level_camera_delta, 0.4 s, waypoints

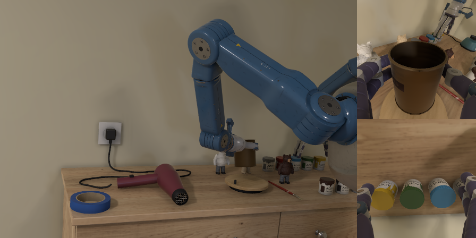R 577 386 1645, 0 100 0, -95 0 -33, 126, tips 0 -75 146, 12 74 147, -12 74 147. L 255 332 1416, 54 28 80, 84 -20 -50, 68, tips 0 43 145, 12 -42 147, -12 -42 147. Camera 467, 1 17 98, 100 -8 0

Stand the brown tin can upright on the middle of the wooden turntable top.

R500500500500500500500 L520529478521515512485t500492499i500506500m500506500
